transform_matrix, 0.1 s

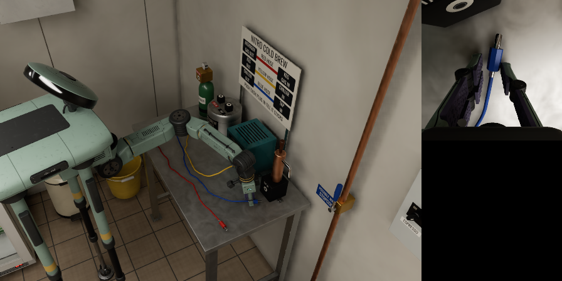R 662 -431 22, 15 -9 -98, -53 -85 0, 25. Base. Camera -150 -1153 1328, 47 58 -67, 78 -63 0
matrix: 0.833 -0.533 0.149 0.662 -0.525 -0.846 -0.090 -0.431 0.174 -0.003 -0.985 0.022; gripper: 0.025
base: 0.000 0.000 0.000

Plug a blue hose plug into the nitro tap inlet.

matrix: 0.768 -0.625 0.138 0.663 -0.616 -0.780 -0.106 -0.433 0.174 -0.003 -0.985 0.022
